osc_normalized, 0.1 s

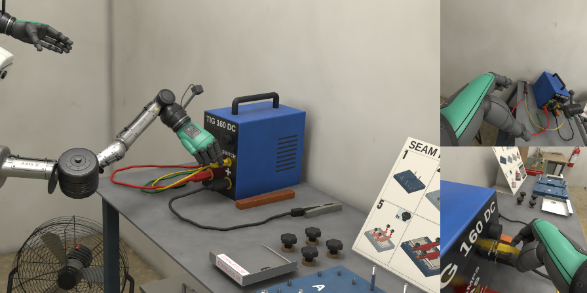R 775 -242 115, 52 10 -85, 19 -98 0, 3, tips 14 35 123, 16 60 125, 6 45 63, -10 43 57, -22 42 51. L 410 185 380, 49 -72 -49, -83 -56 -2, 96, tips 15 12 123, 21 -106 124, 4 -106 125, -13 -107 122, -28 -104 102. Base. Camera 143 -1715 663, 38 88 -30, 92 -39 4

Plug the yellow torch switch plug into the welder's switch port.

[0.021, 0.008, 0.001, -0.001, -0.006, -0.067, 1.00, 0.000, 0.000, 0.000, 0.000, 0.000, 0.000, 0.000, 0.000, 0.000, 0.000, 0.000, 0.000, 0.000, 0.000, 0.000, 0.000, 0.000, 0.000, 0.000, 0.000, 0.000, -1.00, 0.000, 0.000, 0.000, 0.000, 0.000, 0.000, 0.000, 0.000, 0.000, 0.000, 0.000, 0.000, 0.000, 0.000, 0.000, -0.001, -0.001, -0.001]
